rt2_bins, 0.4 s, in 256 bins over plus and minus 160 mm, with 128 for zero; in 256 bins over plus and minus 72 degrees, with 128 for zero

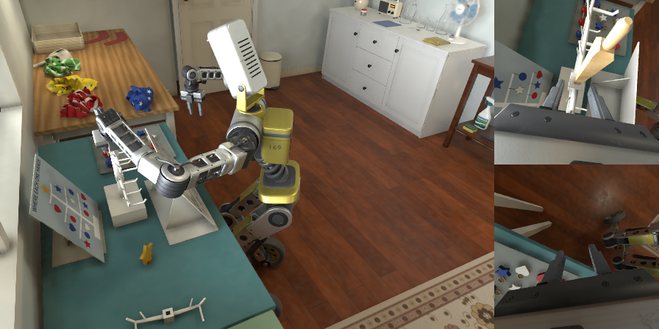R 351 -345 170, -9 -5 -99, -97 25 7, 45. L 508 227 303, 31 -48 -82, -84 -54 0, 45. Base. Camera -92 1265 1026, 9 -81 -58, -99 -13 2

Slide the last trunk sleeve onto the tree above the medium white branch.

0 128 128 128 128 128 128 150 121 162 162 150 119 101 150 128 128 128
